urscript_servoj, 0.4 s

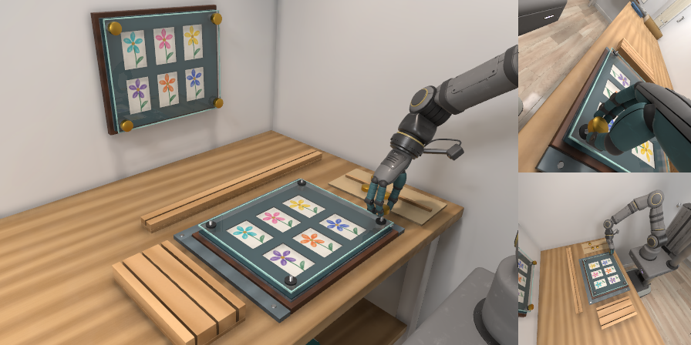R joints 84 29 57 115 12 61 -115, 365 -97 69, 0 0 -100, 17 99 0, 18, tips 13 23 104, 20 53 105, 6 54 105. Torso joints 532. Base. Camera 12 585 511, 64 -62 -45, -68 -73 2
servoj([1.4701, 0.5057, 0.9989, 2.0105, 0.2180, 1.0694, -2.0115])
rq_move(197)
set_thumb([0.013, 0.023, 0.104])
set_index([0.020, 0.053, 0.105])
set_middle([0.006, 0.054, 0.105])
set_torso([0.532])
set_base([0.000, 0.000, 0.0000])

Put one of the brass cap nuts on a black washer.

servoj([1.4524, 0.5298, 0.9779, 2.0213, 0.1983, 1.0377, -2.0128])
rq_move(245)
set_thumb([0.014, 0.040, 0.098])
set_index([0.018, 0.044, 0.102])
set_middle([0.005, 0.046, 0.102])
